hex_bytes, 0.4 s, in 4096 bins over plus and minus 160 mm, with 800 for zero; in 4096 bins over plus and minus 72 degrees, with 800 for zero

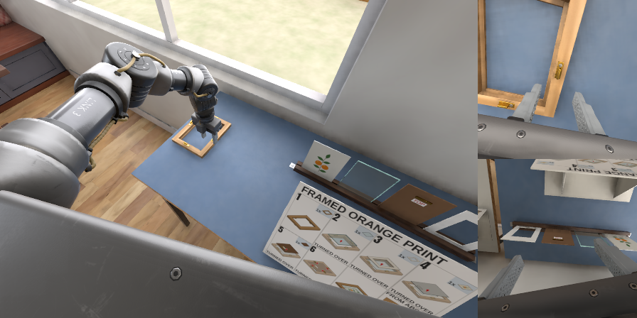R 527 342 171, 0 100 0, -97 0 26, 110. L -125 686 553, 0 100 -1, 84 0 -54, 50. Base. Camera 745, 0 84 55, 100 0 0

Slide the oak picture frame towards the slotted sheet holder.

8008008008008008000008067FE8148008008008C1800800800
